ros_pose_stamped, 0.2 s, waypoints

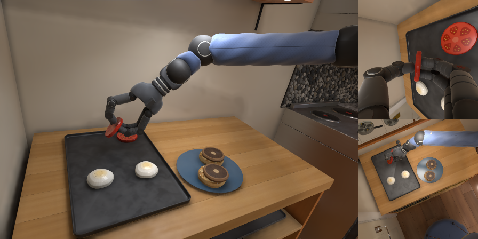R 918 -138 966, 36 60 -71, -35 -62 -70, 8, tips 0 -18 159, 15 13 160, -15 12 160. Base. Camera 403 183 1282, 58 -71 -41, -72 -67 14
pose: {position: {x: 0.9175, y: -0.1376, z: 0.9660}, orientation: {x: -0.895, y: 0.236, z: -0.103, w: 0.364}}
gripper: {position: 0.0081}
thumb: {thumb_x: 0.0000, thumb_y: -0.0179, thumb_z: 0.1588}
index: {index_x: 0.0152, index_y: 0.0132, index_z: 0.1603}
middle: {middle_x: -0.0152, middle_y: 0.0123, middle_z: 0.1605}
base: {forward: 0.0000, left: 0.0000, turn_left: 0.000}

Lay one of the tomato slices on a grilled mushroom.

pose: {position: {x: 0.8402, y: -0.2050, z: 0.9667}, orientation: {x: -0.881, y: 0.281, z: -0.117, w: 0.362}}
gripper: {position: 0.0057}
thumb: {thumb_x: 0.0000, thumb_y: -0.0158, thumb_z: 0.1589}
index: {index_x: 0.0152, index_y: 0.0131, index_z: 0.1601}
middle: {middle_x: -0.0152, middle_y: 0.0110, middle_z: 0.1597}
base: {forward: 0.0000, left: -0.0001, turn_left: -0.001}
